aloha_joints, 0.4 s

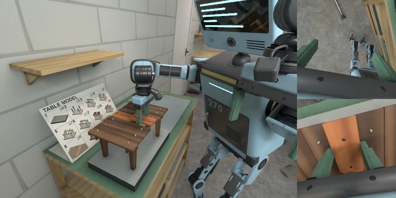R joints 111 30 -81 99 -85 101 -59, 474 -119 232, 0 0 -100, 78 63 0, 55. L joints 150 55 -95 98 120 -115 49, 400 318 440, 0 0 -100, 0 -100 0, 110. Torso joints 470. Base. Camera 699 459 621, -36 -83 -43, -92 39 1
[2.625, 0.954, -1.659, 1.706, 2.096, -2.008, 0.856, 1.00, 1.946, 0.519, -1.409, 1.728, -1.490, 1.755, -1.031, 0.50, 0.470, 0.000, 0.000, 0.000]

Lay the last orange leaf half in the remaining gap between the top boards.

[2.624, 0.954, -1.659, 1.706, 2.095, -2.008, 0.856, 1.00, 1.928, 0.529, -1.416, 1.745, -1.512, 1.734, -1.033, 0.42, 0.470, 0.000, 0.000, 0.000]
